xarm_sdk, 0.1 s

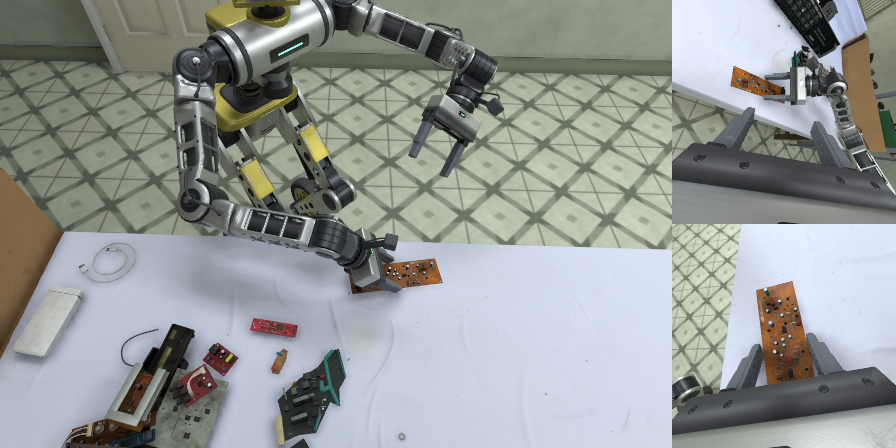R 613 -157 16, 37 53 -77, 82 -57 0, 61. L 546 6 192, 21 -80 -57, -59 -56 58, 79. Camera 857 -557 811, -43 41 -81, 68 73 1
right.set_servo_cartesian([613.1, -156.8, 15.7, -179.9, -40.0, 54.9])
right.set_gripper_position(471)
left.set_servo_cartesian([546.5, 5.8, 192.0, 134.4, -36.0, -15.4])
left.set_gripper_position(610)

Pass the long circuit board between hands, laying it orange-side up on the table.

right.set_servo_cartesian([612.3, -157.9, 30.7, -179.9, -40.0, 55.9])
right.set_gripper_position(395)
left.set_servo_cartesian([546.5, 7.9, 193.0, 136.7, -39.0, -20.3])
